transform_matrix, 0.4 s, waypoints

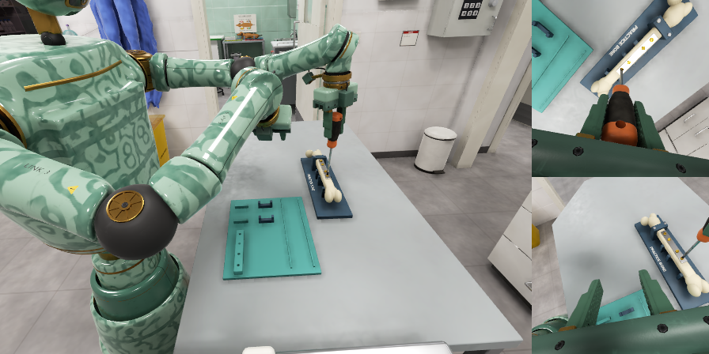R 476 118 1071, 1 71 -71, 100 -1 1, 50. L 637 190 1056, 6 -1 -100, 74 67 4, 33. Base. Camera 572 -495 1345, -15 82 -54, 99 16 -3
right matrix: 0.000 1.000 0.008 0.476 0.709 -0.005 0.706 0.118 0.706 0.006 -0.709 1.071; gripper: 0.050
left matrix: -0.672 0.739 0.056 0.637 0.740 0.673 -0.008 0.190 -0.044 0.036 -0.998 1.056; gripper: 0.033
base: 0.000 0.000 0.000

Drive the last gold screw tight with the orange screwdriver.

right matrix: 0.000 1.000 0.007 0.477 0.709 -0.005 0.705 0.119 0.705 0.005 -0.709 1.070
left matrix: -0.721 0.689 0.068 0.635 0.691 0.723 0.004 0.189 -0.046 0.050 -0.998 1.085; gripper: 0.000
